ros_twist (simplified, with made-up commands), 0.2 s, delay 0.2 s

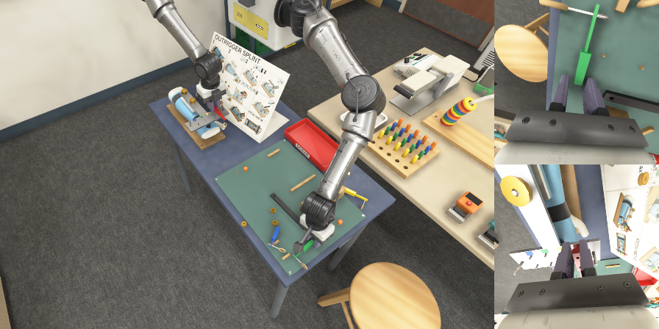R 369 116 147, 0 0 -100, -100 7 0, 13. L 411 715 19, -1 15 -99, 0 -99 -15, 26. Base. Camera 817 871 927, -38 -46 -80, -77 64 -1

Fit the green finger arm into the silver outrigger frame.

right_twist: {linear: {x: -0.001, y: -0.002, z: -0.012}, angular: {x: 0.00, y: 0.00, z: 0.00}}
right_gripper: {position: 0.000}
left_twist: {linear: {x: 0.000, y: 0.000, z: 0.000}, angular: {x: 0.00, y: 0.00, z: 0.00}}
left_gripper: {position: 0.026}
cmd_vel: {linear: {x: 0.000, y: 0.000}, angular: {z: 0.00}}
